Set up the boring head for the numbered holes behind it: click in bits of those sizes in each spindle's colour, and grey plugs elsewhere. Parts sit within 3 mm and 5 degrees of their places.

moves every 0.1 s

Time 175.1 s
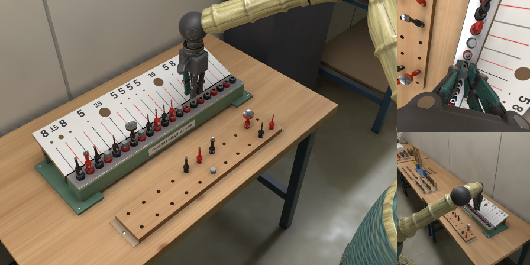C545 R496725524500600499430501572013e608623508

R500514502
R500507499
hold
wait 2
R500500499
R500501499
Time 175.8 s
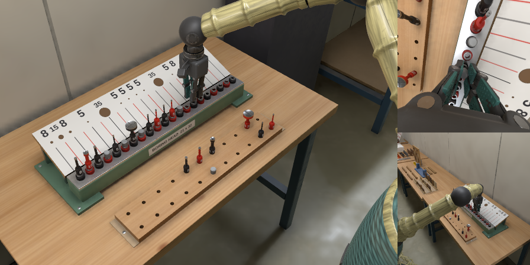C545 R496728524500600500430500572013e607624508

R500503499e501504503
R500505499
R500506499
R500505499
R500505499
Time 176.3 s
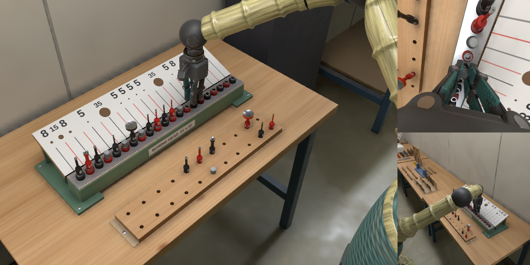C545 R496730524500600500430500572013e606626509

R500505499
R500506499
R500506499
R500505499
R500508499
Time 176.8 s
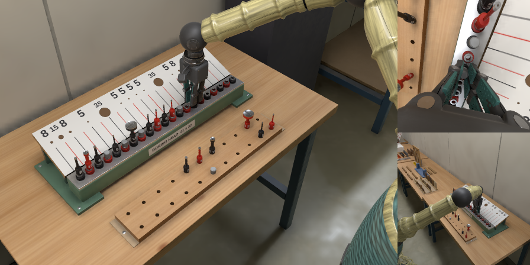C545 R496732524500600500430500572013e606626509

R500510499
R500513499
R500515499
R500517499
R500519499
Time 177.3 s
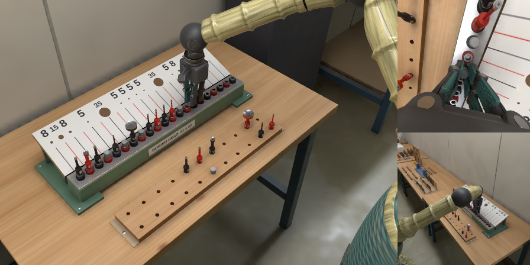C545 R496732524499600501430499572013e605626509

R499501501500500500500
R499501500
hold
R499501499500500500500
hold
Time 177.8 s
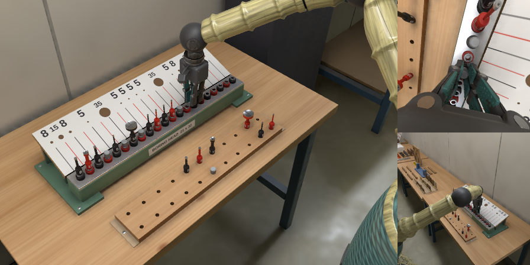C545 R496732524500600500430500572013e605626509

hold
R500500499
R500498499
hold
hold
R499498499500500500517
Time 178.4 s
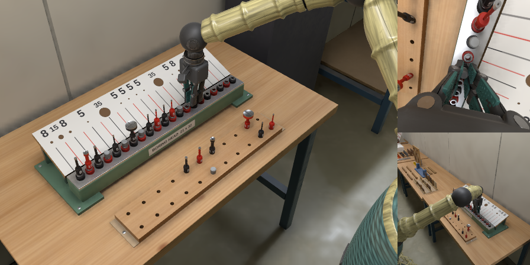C545 R496732524500600500430500572013e606626509

hold
hold
hold
R500496500
R500489499
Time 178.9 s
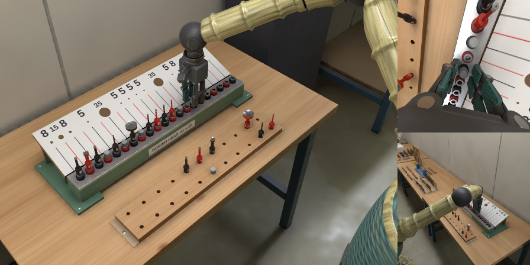C545 R496731524500600500430500572030e606625509

R501480499
R502472499
R510470497e517490498
R523473493e529489500
R536480490499500500520e539489501
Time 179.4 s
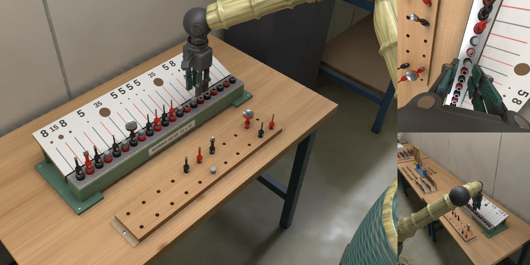C545 R501718523500600501430499572030e614620507

R544487488e545490502
R548495487e547494503
R549502487500500499500e547498503
R548509487e545503503
R546515487e542506504
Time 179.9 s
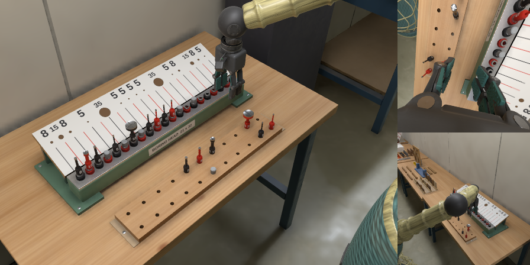C545 R526716516499600500430499572050e639617509

R541523488e535509505
R534532490e525512506
R522536494e511512507
R510533497e499510507
R503526499
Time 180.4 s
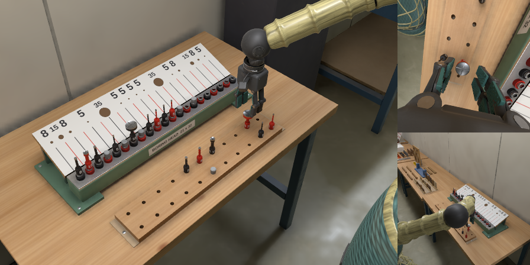C545 R541732512500600500430500572050e650623512

R500517499
R499508499
R500503499
hold
hold
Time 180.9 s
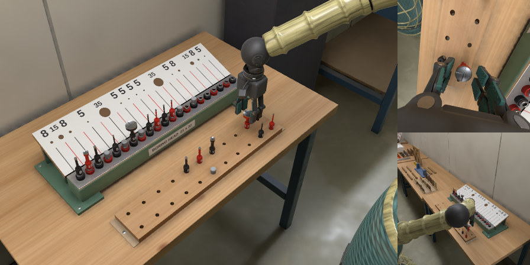C545 R541737512500600500431500572050e648624513

R500502500
R500504499
R500505499
R500503499
R500501500
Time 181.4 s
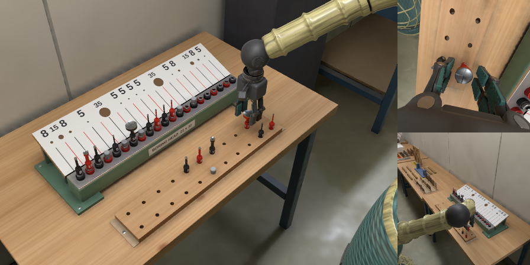C545 R541739512500600500431500572050e647624513

hold
R500500500500500500460
R500500499500500500460
R500499499500500500460
R500499499500500500468
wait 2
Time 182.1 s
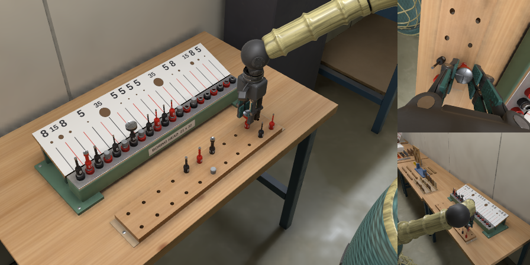C545 R541739512500600500431500572032e647625513

R499495500
R499489500
R499477499e508495496
R498463499e511492494
R491456501e504488492
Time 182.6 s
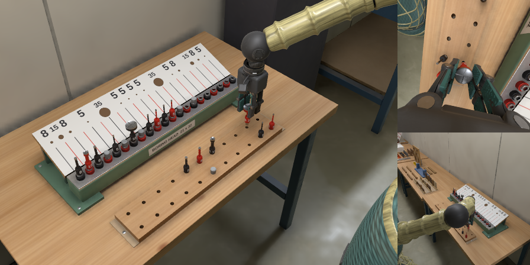C545 R541730512500600500431500572032e651622511

R479457502e489485491
R466464503e474485491
R458470504e465487492
R454476505e460490493
R453481506e457493494
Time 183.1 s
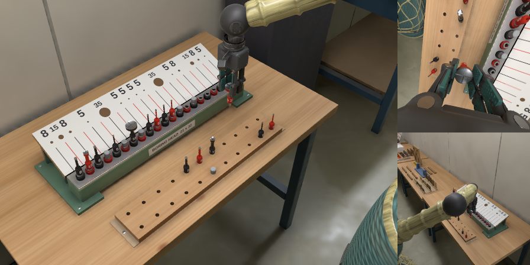C545 R523712514501600499431501572032e636615507

R451486506e455496494
R450491506e453500494
R451497506e453504494
R454503506e456507495
R464511504e464509497
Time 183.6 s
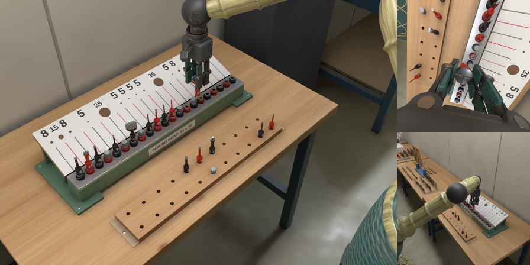C545 R496708518501600499430501572032e611616504

R478519503e477510500
R490519501e488509503
R498515500
R500508500
hold
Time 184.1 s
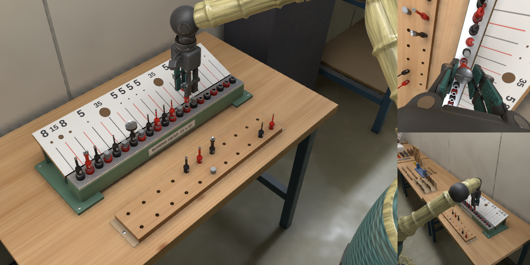C545 R490717519500600500430500572032e604620505

R500500499
hold
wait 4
R501500500
R501502500
R501503500
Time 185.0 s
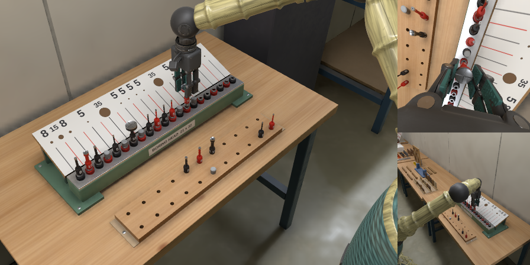C545 R490718519500600500430500572032e604620505

R500504500
R500505500
R500505499
R500505499
R500505499
